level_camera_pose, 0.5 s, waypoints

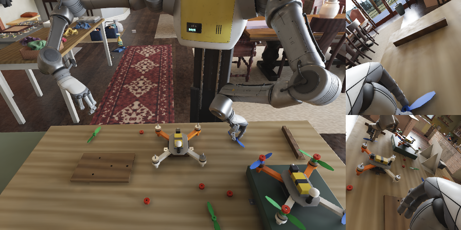R -380 495 729, 0 100 0, 85 0 -53, 39, tips 14 23 134, 26 78 135, 7 78 135, -11 43 71. L 287 696 748, 0 100 0, -90 0 -43, 2, tips 16 -37 134, 18 -63 135, 7 -47 77, -11 -43 68. Base. Camera 1532, -2 59 80, 100 3 0
R405624432500600500585500447039t500500500i500500500m500500500r500500500 L572674437500600500410500457002t500500500i500500500m500500500r500500500 B500500500

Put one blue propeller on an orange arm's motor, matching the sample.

L563657438500600499418500443000t500495499i500505499m500500495r500499496
